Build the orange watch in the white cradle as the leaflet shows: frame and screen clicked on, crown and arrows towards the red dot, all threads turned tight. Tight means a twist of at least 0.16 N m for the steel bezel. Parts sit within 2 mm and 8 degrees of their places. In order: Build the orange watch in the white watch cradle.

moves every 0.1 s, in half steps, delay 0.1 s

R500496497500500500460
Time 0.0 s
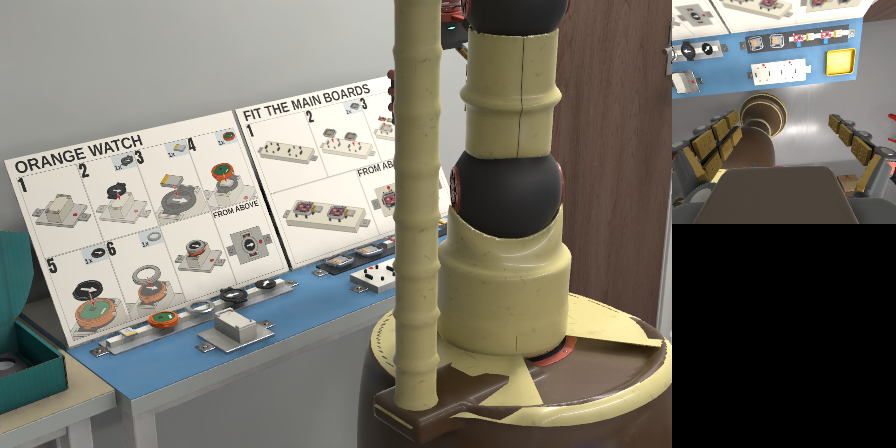C521 R539610648500600499580500561132e546492556

R493500495500500500460
R484506492503500500460
R466514489
R448520485501502502500
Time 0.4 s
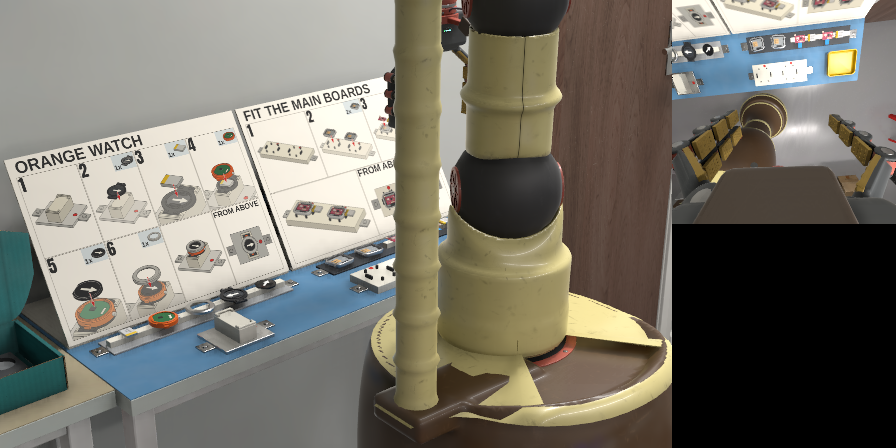C521 R537611647500600500580500561132e546492556

R428530483
R412540478500502500500
R401548474500504500460
R398548473500504503460
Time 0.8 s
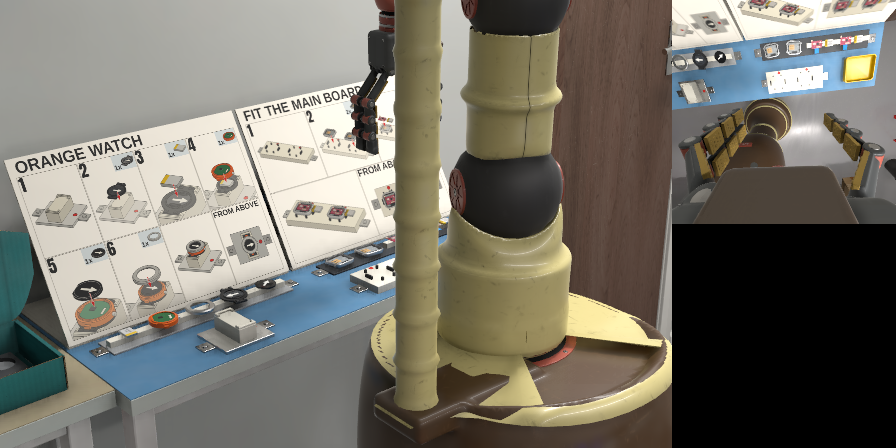C521 R521619644501600500581499559117e542493557

R398548473500502503460
R399550475500502503460
R401554474500502503460
R402552475501502504467
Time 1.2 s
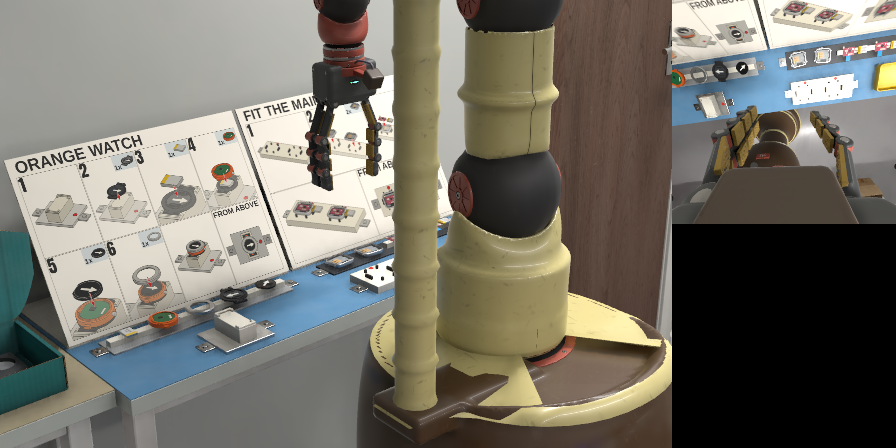C521 R500630639502600500582499557080e535496562

R402554475501502504500
R402556475500504503500
R403560477
R406562477500502503500
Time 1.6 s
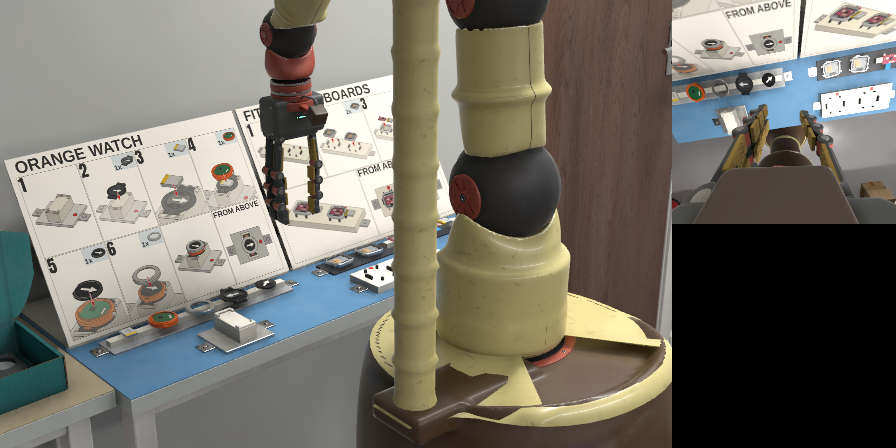C521 R479642634501600500583499555052e524501569

R412564478501502504500
R417566479501504504500
R432564482
R450558488
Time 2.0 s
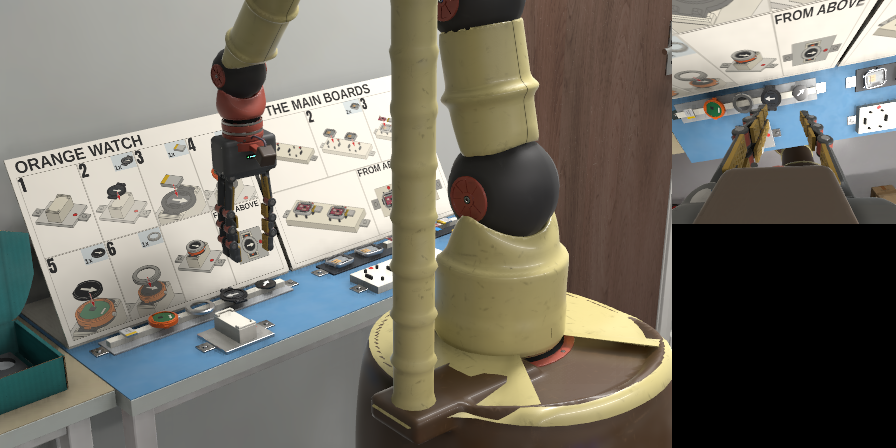C521 R461656629501600500585499553052e510509575

R472546494
R488532497
R497514500
R501502502
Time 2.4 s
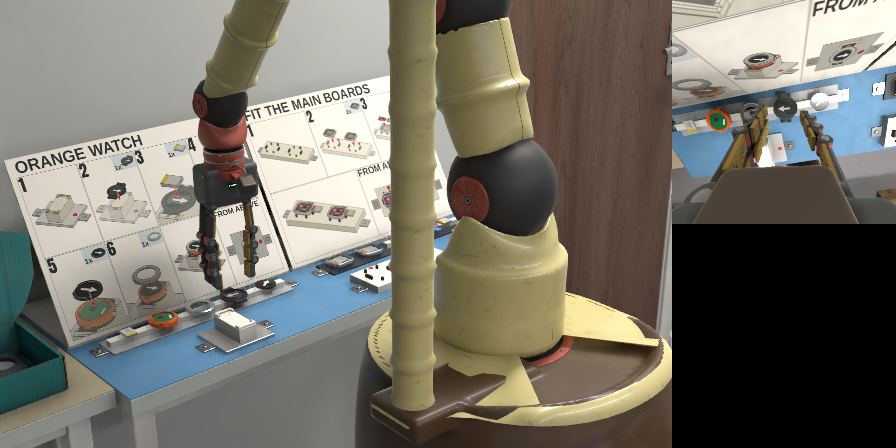C521 R455665628500600500585500553052e503515579

R503498500
R504498499500500500500
hold
hold
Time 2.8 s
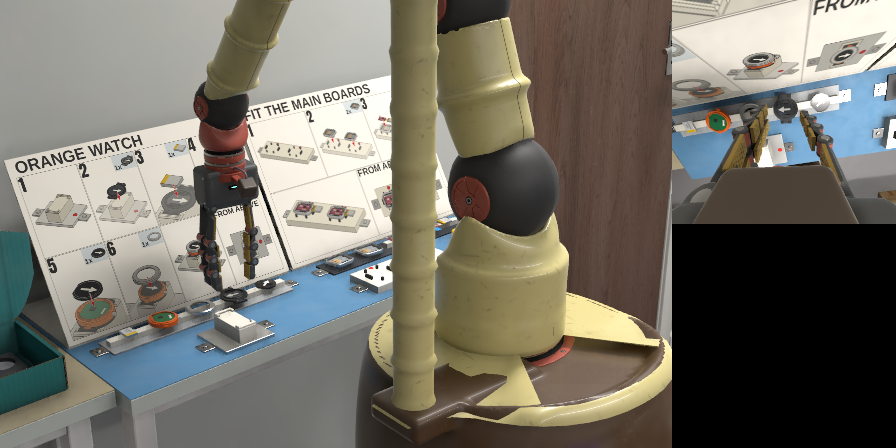C521 R455665628500600500585500553052e503515579

R501502502
R502510503500502500500
R505518503
R507520505500502500500
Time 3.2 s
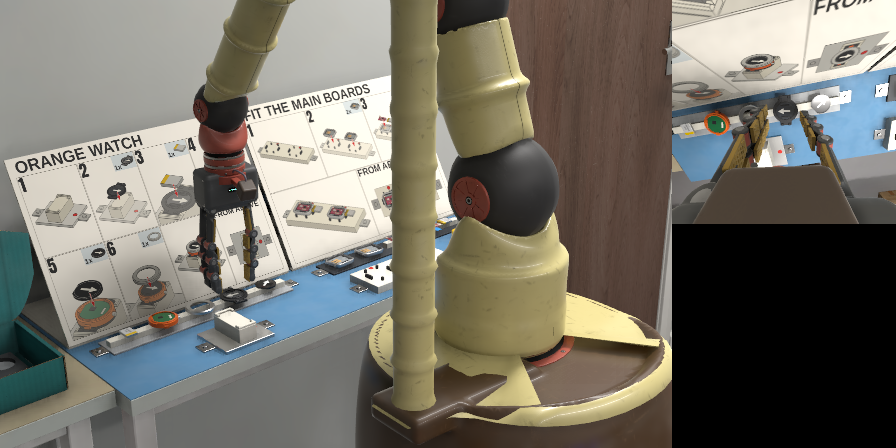C521 R455667628500600500585500553052e502516580

R505520503
R502516503
R503512500
R502506499
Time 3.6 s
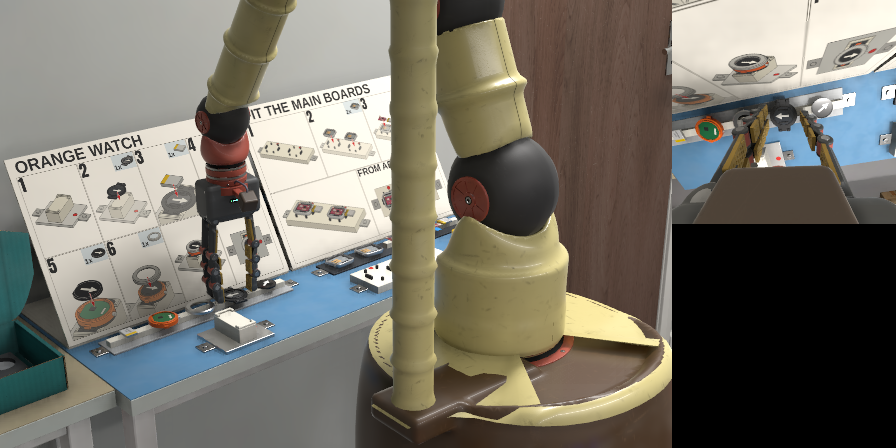C521 R455672629500600500585500552052e500519582

R502502499
hold
R503498500500502500487
hold
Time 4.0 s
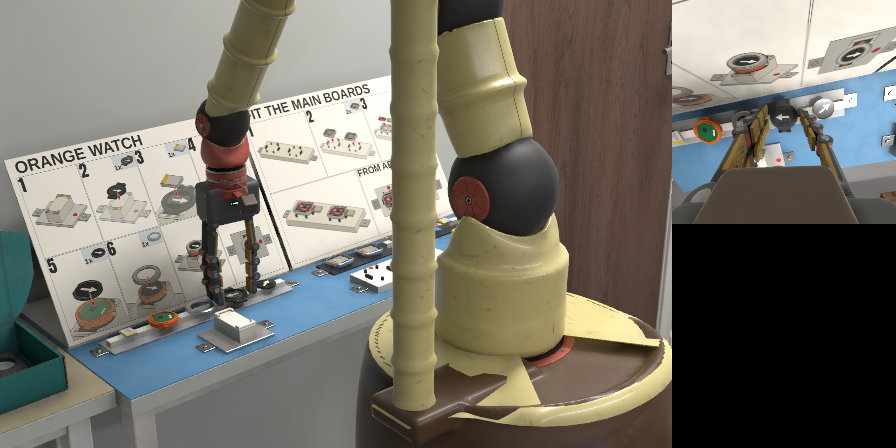C521 R455672629500600500585500552051e500520582

hold
hold
hold
hold
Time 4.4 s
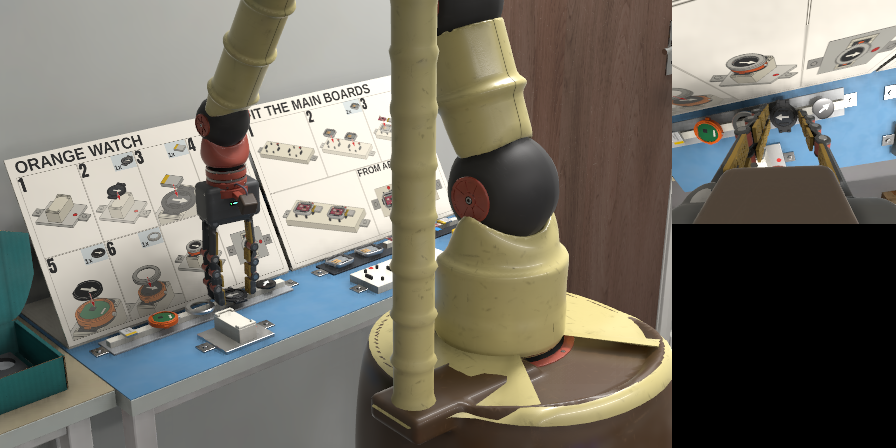C521 R455672629500600500586500552045e500520582

hold
hold
R504500499501500502493
R504500499501500502504
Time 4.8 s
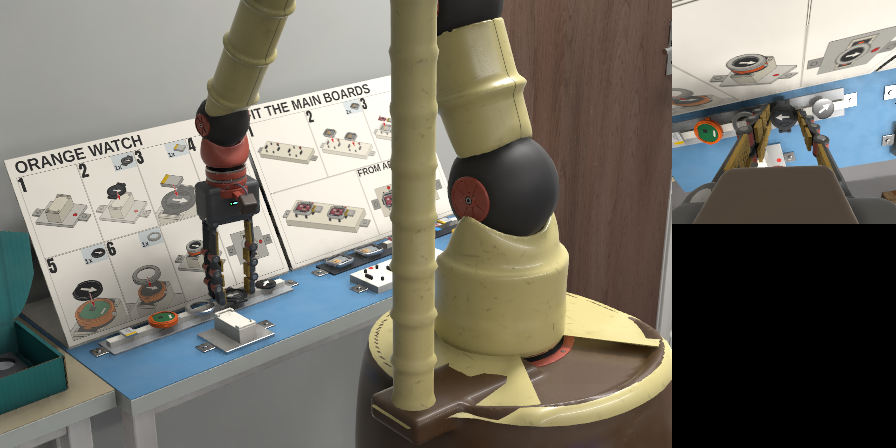C521 R455672629500600500586500552044e500520582

hold
hold
hold
hold
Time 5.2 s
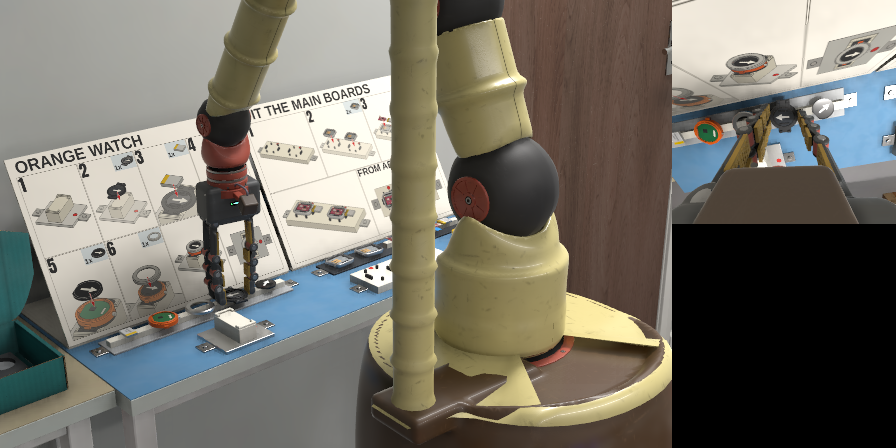C521 R455672629500600500586500552044e500520582

hold
R502492499
R503482498500496500500
R503472495500486500500
R504468489500470500500
R505472483500448500500
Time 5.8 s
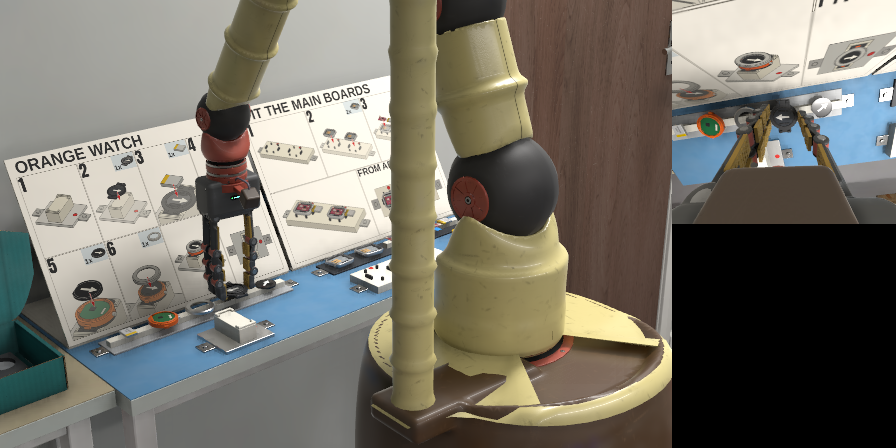C521 R456669629500600500582500557044e501518581

R506476478499430498500
R505480473499414498500
R504484469500402500500
R507488467500398500500
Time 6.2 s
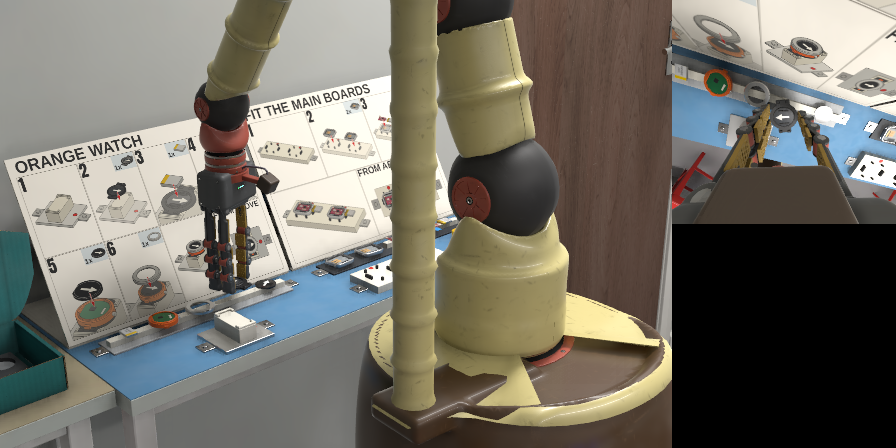C521 R456665624500600500541500591044e503514577

R507488467500398500500
R508490468500396500500
R505492468500396500500
R505494468500398500500
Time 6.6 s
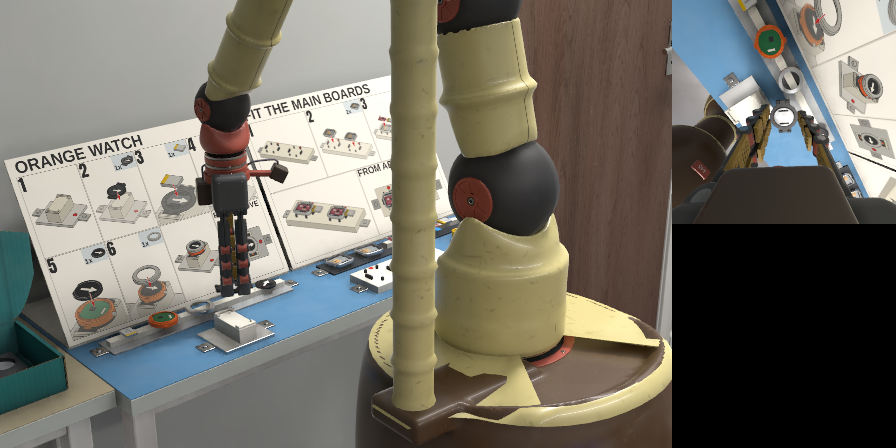C521 R457663617500600500468500595044e505512573

R505496468500398500500
R507496469500396500500
R507498467500396500500
R507500467500398500500
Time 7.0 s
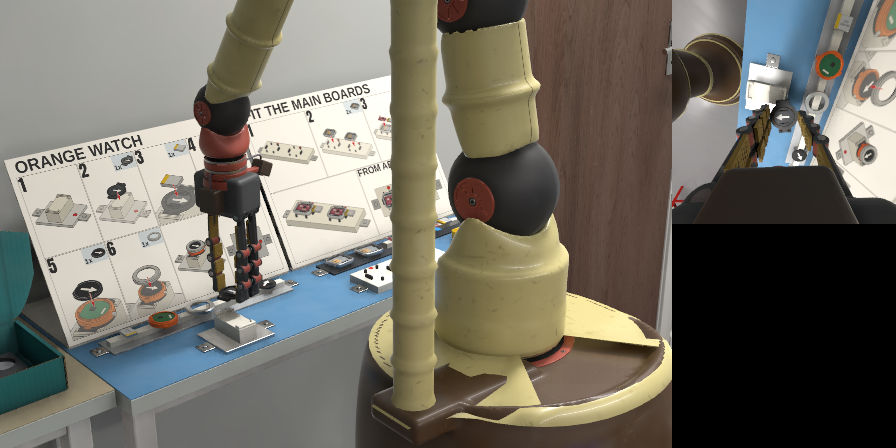C521 R458663611500600500413500549044e506510569

R505500468500398500500
R507502469500400500500
R505502471500404500500
R506504475500418500500
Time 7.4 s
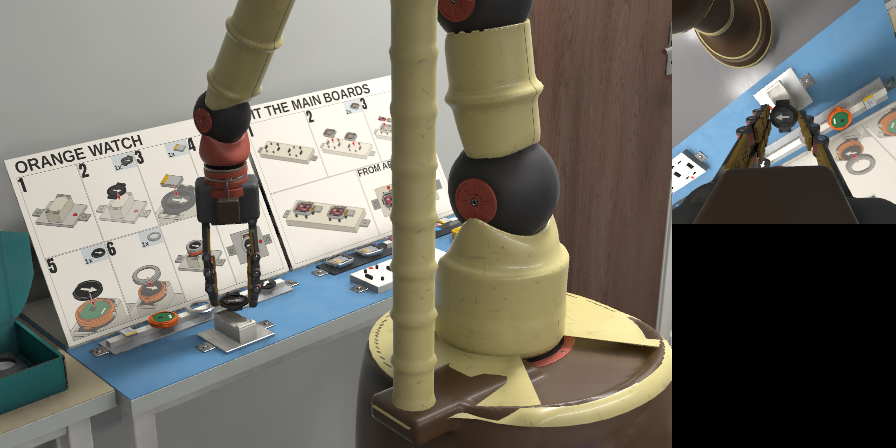C521 R459664604500600500402500479044e506509566

R507504479500434500500
R506506485498456501500
R504504492498472501500
R502502496
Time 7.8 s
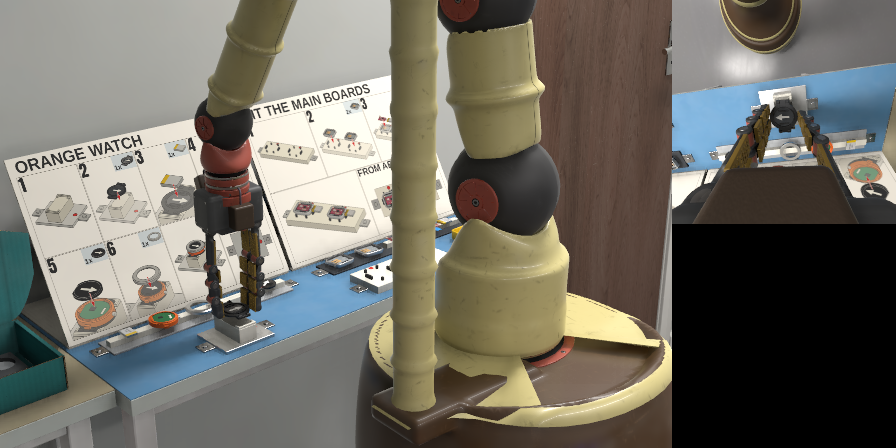C521 R459665600500600500420500440044e506509564

R502498499500496500500
hold
hold
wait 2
R506494501
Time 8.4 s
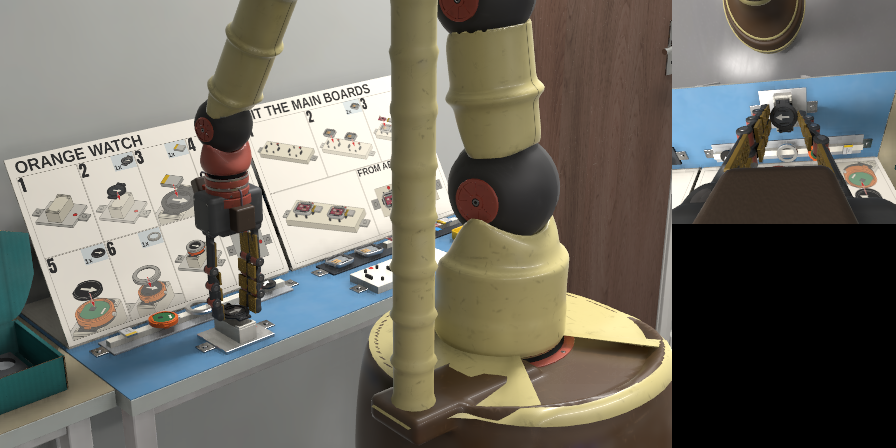C521 R459666600500600500422500437044e506509564

hold
hold
hold
R502502499
R500508500
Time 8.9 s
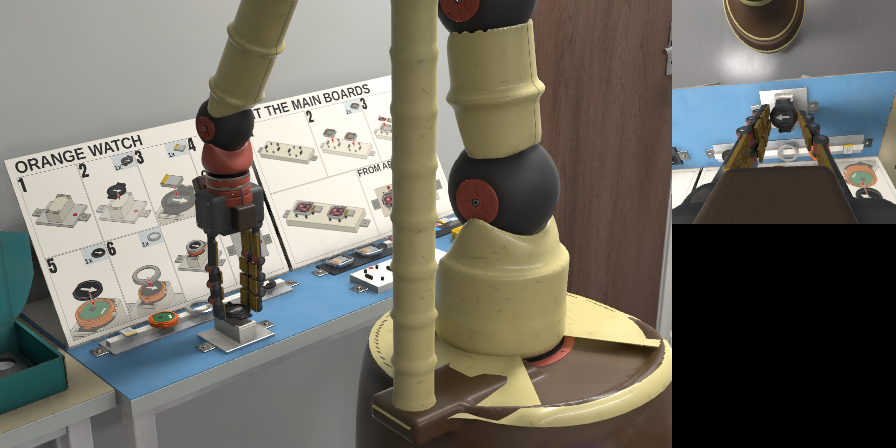C521 R460665600500600500422500437044e506509564

R500510500
R500508500
R502504499503502500500
R504502499
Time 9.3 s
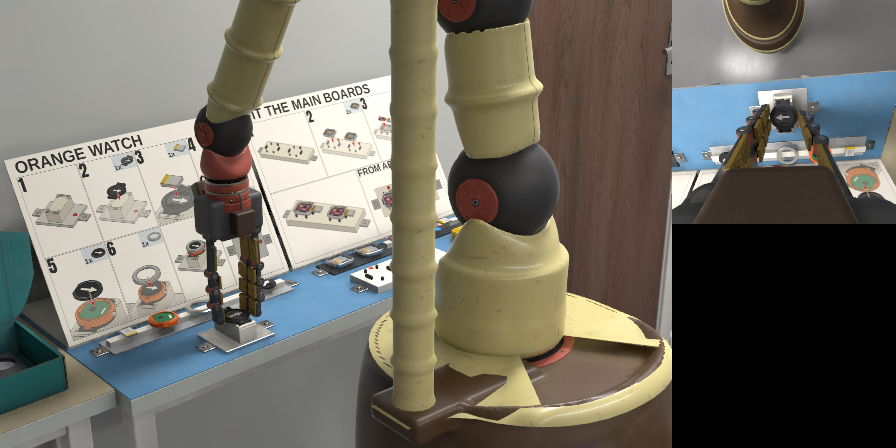C521 R459668600500600500422500437044e504510565

R504498499500500500500
hold
R503498500
hold
